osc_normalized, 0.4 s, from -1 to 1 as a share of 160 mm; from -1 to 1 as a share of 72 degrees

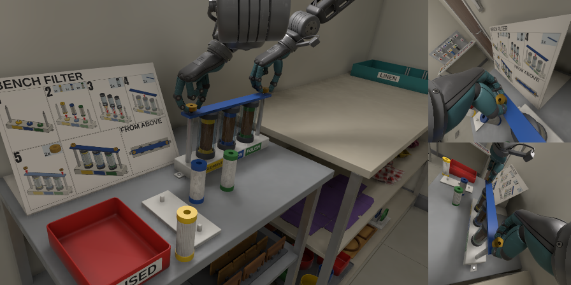R 258 -216 203, 1 -1 -100, 48 88 0, 21, tips 16 28 124, 24 63 126, 7 65 125, -10 43 57. L 260 93 203, 0 -1 -100, -26 -97 1, 21, tips 16 -29 123, 23 -65 125, 6 -66 125, -10 -43 55. Base. Camera -324 630 487, 61 -66 -44, -70 -71 9

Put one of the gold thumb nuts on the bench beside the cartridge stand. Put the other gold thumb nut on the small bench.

[0.002, -0.001, 0.098, 0.001, 0.002, 0.012, 0.86, -0.004, -0.033, 0.007, 0.005, 0.009, 0.001, 0.001, 0.014, 0.003, 0.000, -0.007, 0.014, 0.001, 0.000, 0.096, -0.001, -0.001, 0.010, 0.87, -0.010, 0.029, 0.016, 0.002, -0.014, 0.008, -0.003, -0.007, 0.007, 0.000, 0.000, 0.000, 0.000, 0.000, 0.000]
